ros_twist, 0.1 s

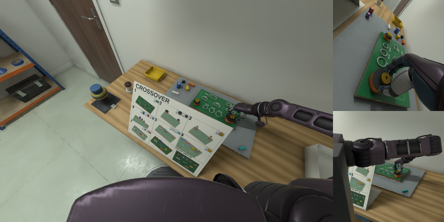R 420 -368 72, -1 -1 -100, 80 61 -1, 30, tips 13 18 105, 20 61 105, 5 61 105, -8 35 55, -18 33 49. Base. Camera 120 -4 601, 54 0 -84, 0 -100 0

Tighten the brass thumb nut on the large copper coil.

twist: {linear: {x: -0.001, y: 0.007, z: -0.001}, angular: {x: 0.03, y: 0.02, z: 1.57}}
gripper: {position: 0.030}
thumb: {thumb_x: 0.000, thumb_y: 0.000, thumb_z: 0.000}
index: {index_x: 0.000, index_y: 0.000, index_z: 0.000}
middle: {middle_x: 0.000, middle_y: 0.000, middle_z: 0.000}
ring: {ring_x: 0.000, ring_y: 0.000, ring_z: 0.000}
little: {little_x: 0.000, little_y: 0.000, little_z: 0.000}
cmd_vel: {linear: {x: 0.000, y: 0.000}, angular: {z: 0.00}}
